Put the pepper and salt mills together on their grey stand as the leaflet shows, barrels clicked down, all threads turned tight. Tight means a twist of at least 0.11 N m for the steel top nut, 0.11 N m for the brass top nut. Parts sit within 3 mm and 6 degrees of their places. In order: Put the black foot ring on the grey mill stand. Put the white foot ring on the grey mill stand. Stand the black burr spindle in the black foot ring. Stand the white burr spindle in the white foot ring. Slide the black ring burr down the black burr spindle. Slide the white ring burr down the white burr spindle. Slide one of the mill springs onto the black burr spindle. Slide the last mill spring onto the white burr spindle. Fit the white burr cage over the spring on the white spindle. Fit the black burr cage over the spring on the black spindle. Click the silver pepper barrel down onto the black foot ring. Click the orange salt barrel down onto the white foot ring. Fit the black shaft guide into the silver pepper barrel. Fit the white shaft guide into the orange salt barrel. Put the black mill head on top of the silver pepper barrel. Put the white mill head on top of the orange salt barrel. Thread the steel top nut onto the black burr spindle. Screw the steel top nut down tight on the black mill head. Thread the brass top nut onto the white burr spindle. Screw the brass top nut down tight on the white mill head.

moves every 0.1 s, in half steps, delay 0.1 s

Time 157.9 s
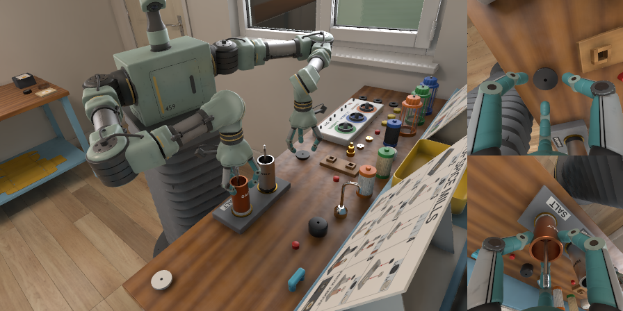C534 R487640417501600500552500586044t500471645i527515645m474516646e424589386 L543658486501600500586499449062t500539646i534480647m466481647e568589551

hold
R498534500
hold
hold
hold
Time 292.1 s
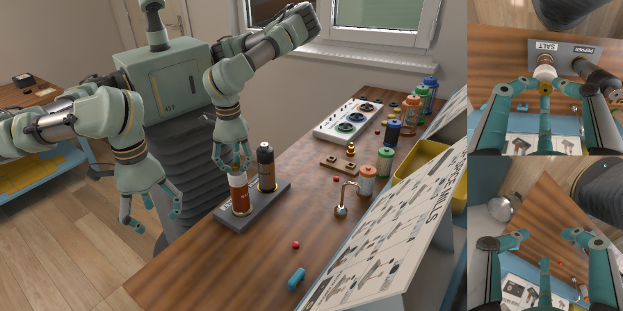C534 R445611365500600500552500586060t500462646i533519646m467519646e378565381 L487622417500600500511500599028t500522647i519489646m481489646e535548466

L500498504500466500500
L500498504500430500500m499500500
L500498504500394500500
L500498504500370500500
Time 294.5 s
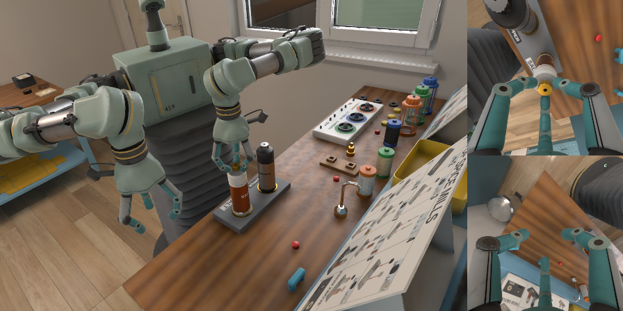C534 R445611365500600500552500586060t500462646i533519646m467519646e378565381 L487622417500600500587500450030t500523647i520488647m480489646e540563463

L502498504500348500500
L502498504500348500500e500538492
L500498504500374500500
L500498504500420500500
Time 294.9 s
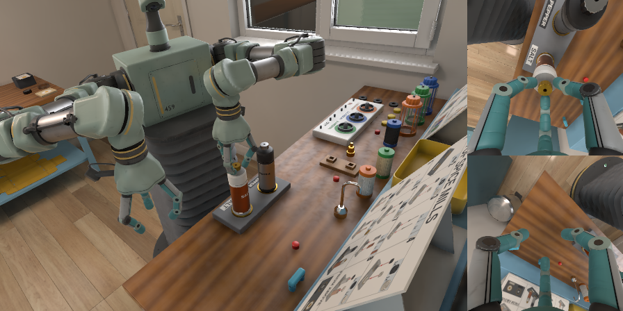C534 R445611365500600500552500586060t500462646i533519646m467519646e378565381 L487622417500600500595500532030t500523647i520488647m480489646e540568463

hold
hold
hold
hold
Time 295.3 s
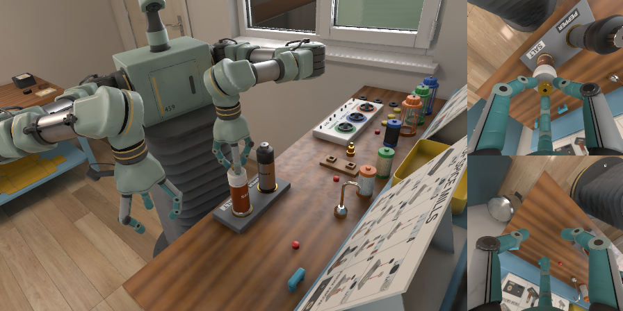C534 R445611365500600500552500586060t500462646i533519646m467519646e378565381 L487622417500600500578500563030t500523647i520488647m480489646e540571462

L500498502t500496500i497502500m503501500
L500496500t500495500i496503500m504502500
Lt500495500i496503500
L500498502t500495500i496503500m504502500
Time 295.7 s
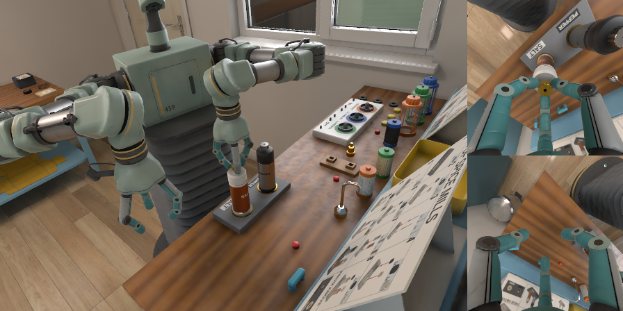C534 R445611365500600500552500586060t500462646i533519646m467519646e378565381 L487622417500600500578500563024t500519647i517490647m482490646e540571462

Lt500499500i499500500m504502500
L502500504498508500500t500498499i497502498m502501499
L502500504500546500500t500494497i492505496m506504497
L502500502500592500500t500491496i489506494m509505495
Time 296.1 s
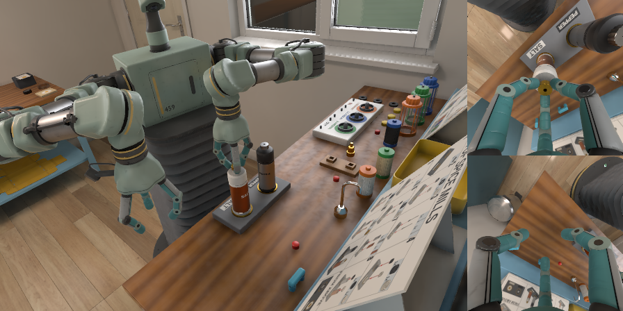C534 R445611365500600500552500586060t500462646i533519646m467519646e378565381 L487622417500600500579500561021t500518647i516491647m484491647e540571462

L500498502500626500500i490506495
L500498502500642500500i491506496
L500498504500648500500t500493497i492507496
L500498504500650500500t500492496i491507495m510505495
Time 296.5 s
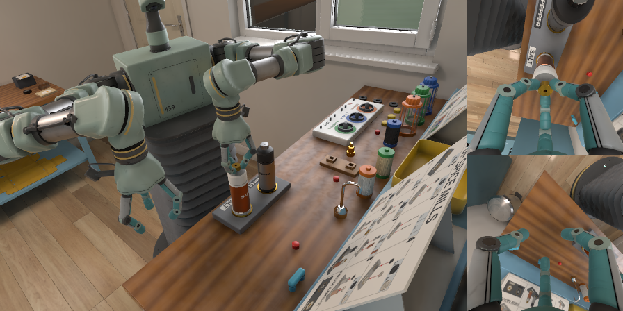C534 R445611365500600500552500586060t500462646i533519646m467519646e378565381 L487622417500600500600500498019t500517646i515491646m484491646e540567463

L500498504500652500500t500491496i490508494m511505494
L500498504500652500500t500490496i488509494m513506494
L500498502500652502500t500490495i488509493m513506493
L500498502500650502500
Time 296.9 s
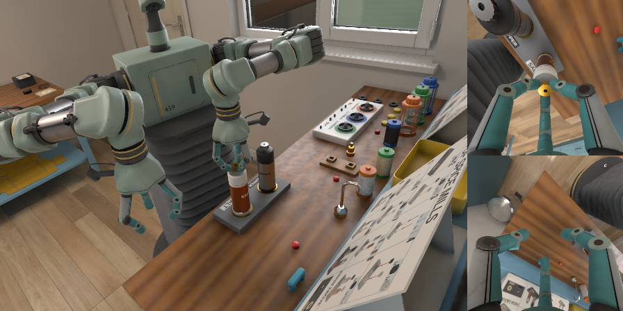C534 R445611365500600500552500586060t500462646i533519646m467519646e378565381 L487622417500600500564500424019t500517646i515491646m484491646e539562464

L500498502500650502500
L500498504498650500500
L500498504498652500500
L500498504500652500500
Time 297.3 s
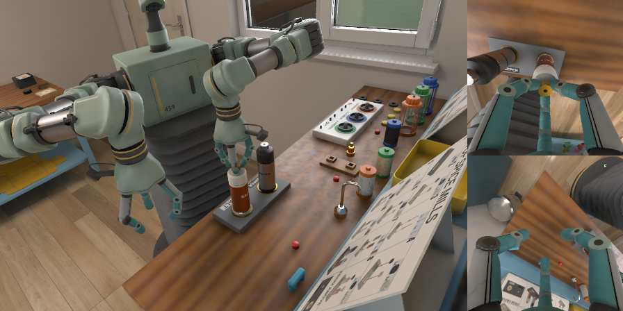C534 R445611365500600500552500586060t500462646i533519646m467519646e378565381 L487622417500600500486500401019t500517646i515491646m485491646e538558464

L500498504500652500500
L500498504500650500500
L500498504500650500500
L500498504500650500500
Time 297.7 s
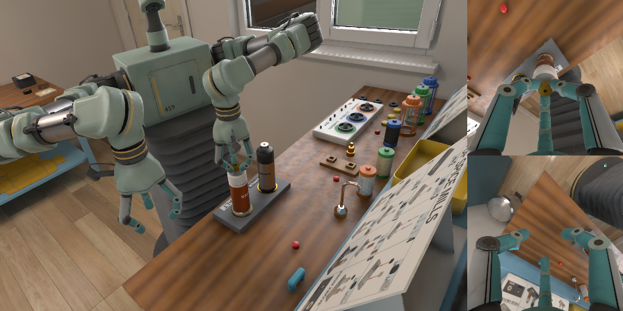C534 R445611365500600500552500586060t500462646i533519646m467519646e378565381 L486622417500600500416500445019t500517646i515491646m485491646e537554465

L500498504500652500500
L500498504500652502500
L500498504500652500500
L502498502500650500500
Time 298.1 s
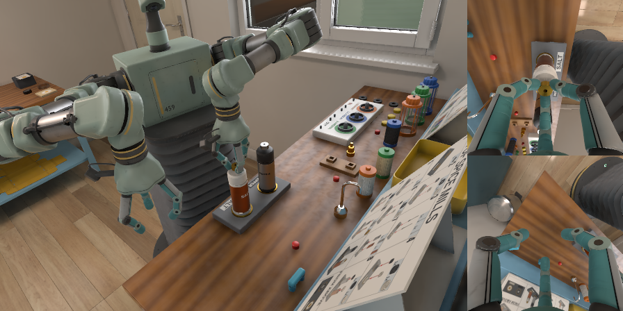C534 R445611365500600500552500586060t500462646i533519646m467519646e378565381 L486623417500600500404500527019t500517646i515491646m485491646e536552465

L502498502500650500500
L500498502500650500500
L500498502500652500500
L500498504500644500500
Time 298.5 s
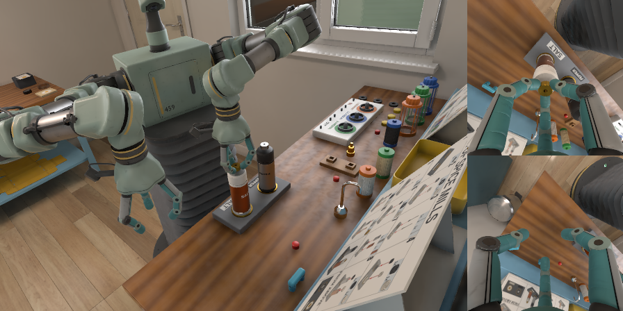C534 R445611365500600500552500586060t500462646i533519646m467519646e378565381 L486623417500600500456500590019t500517646i515491646m485491646e536550466

L500498504500604500500
L500498504500558500500
Lt500491497i491508495m510506495
Lt500493497i493507496m508505496
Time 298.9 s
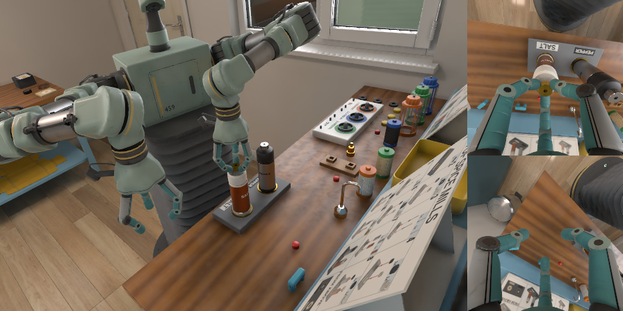C534 R445611365500600500552500586060t500462646i533519646m467519646e378565381 L486623417500600500509500600019t500517646i515491646m485491646e535548466

L502498502500502500500
hold
Lm509504496
L500498504
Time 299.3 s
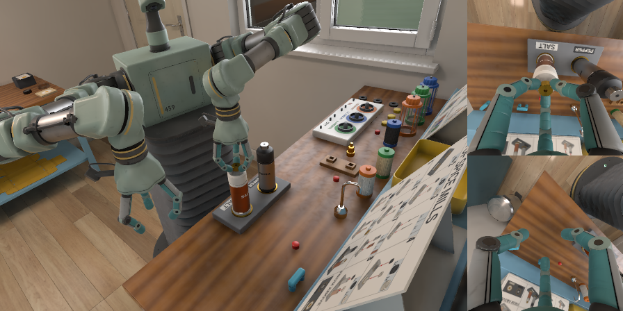C534 R445611365500600500552500586060t500462646i533519646m467519646e378565381 L486623417500600500511500599019t500518646i515492646m484492646e535548466

Lt500496498i496503498m504502498
Lt500501500i499500500m500501500
L500496504t500502500i501499500m499500500
Lt500503500i502499500m498499500
Lt500503500i503499500m497498500
Li503499500
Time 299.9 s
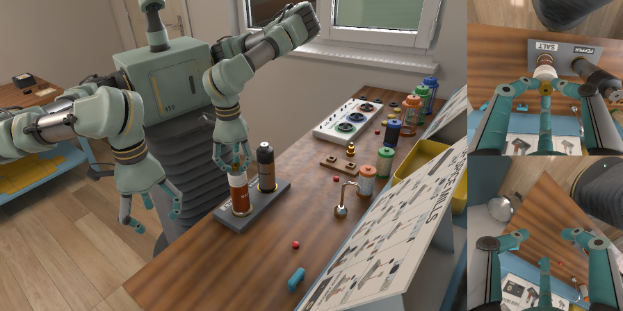C534 R445611365500600500552500586060t500462646i533519646m467519646e378565381 L486622417500600500511500599024t500521646i517490646m482491646e535548466

Lt500502500i503499500m499499500
Li502499500m499499500
L500498502500498500500i501499500
L500498502500492500500
L500498502500468500500i500499500
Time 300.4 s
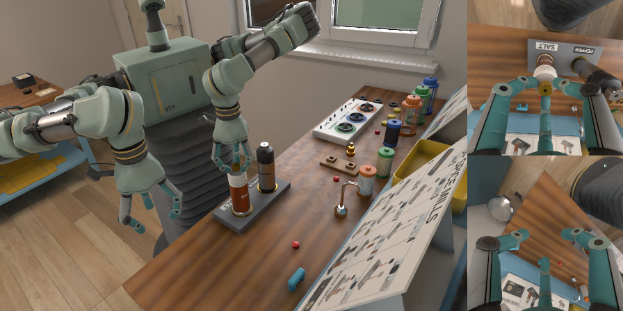C534 R445611365500600500552500586060t500462646i533519646m467519646e378565381 L486622417500600500510500599030t500523646i520489646m480489646e535548466

L502498504500432500500
L502498504500398500500
L502498504500376500500e508518496
L500498502498364500500
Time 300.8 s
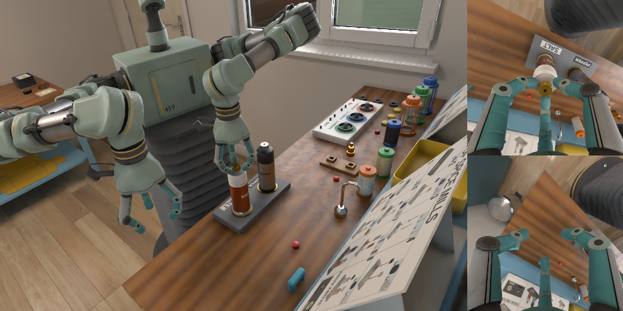C534 R445611365500600500552500586060t500462646i533519646m467519646e378565381 L487622417500600500463500593030t500523646i520488646m480489646e536549466

L500498502498358500500
L500498502498356500500
L500498504500354500500
L500498504500354500500
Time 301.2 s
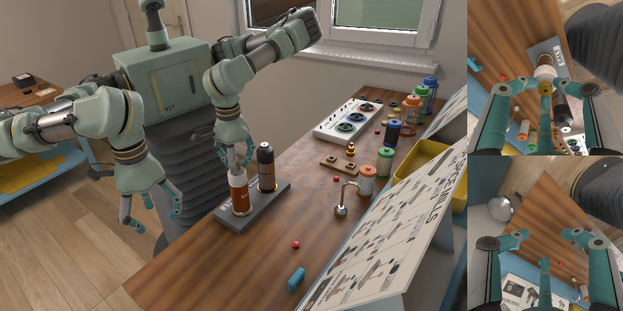C534 R445611365500600500552500586060t500462646i533519646m467519646e378565381 L487622417500600500412500548030t500523646i520488646m480489646e536551465

L500496504500354500500
L500498504500356500500
L500498504500356500500
L500498502500356500500
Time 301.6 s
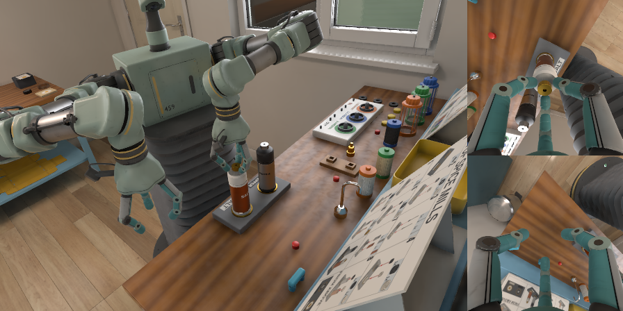C534 R445611365500600500552500586060t500462646i533519646m467519646e378565381 L486622417500600500405500469030t500523646i520488646m480489646e537553465

L500498502500354500500
L500498504500354500500
L502498504500354500500
L502498504500356500500
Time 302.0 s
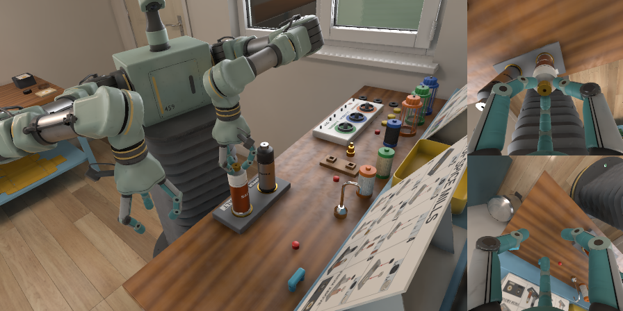C534 R445611365500600500552500586060t500462646i533519646m467519646e378565381 L486622417500600501458500409030t500523646i520488646m480489646e538556464

L502498504500356500500e504526494
L500498502500356498500
L500498502500354500500
L500496502500354500500
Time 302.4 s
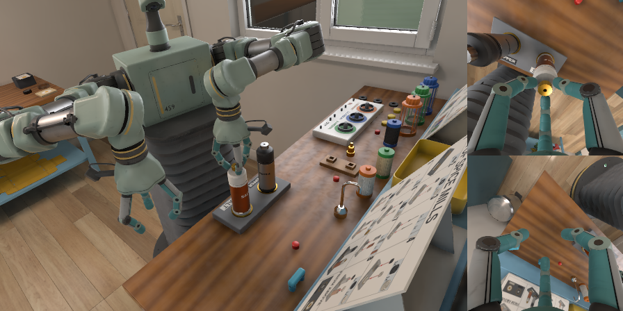C534 R445611365500600500552500586060t500462646i533519646m467519646e378565381 L487623417500600501537501407030t500523646i520488646m480489646e539559464

L500496504500354500500
L500498504500356500500e504532494
L500498504500356498500
L500498504500356500500
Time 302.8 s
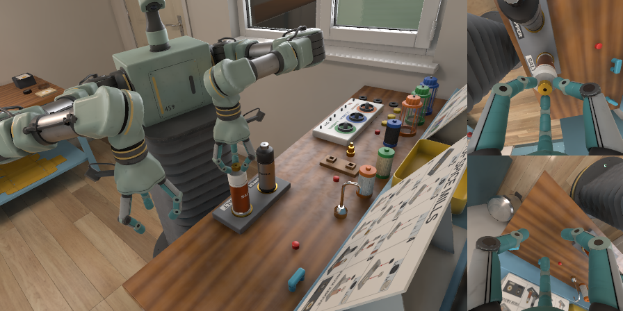C534 R445611365500600500552500586060t500462646i533519646m467519646e378565381 L486622417499600500593501463030t500523646i520488646m480489646e540563463

L500498504500356500500
L500498502500354500500
L502498502500354500500
L502498502500378500500
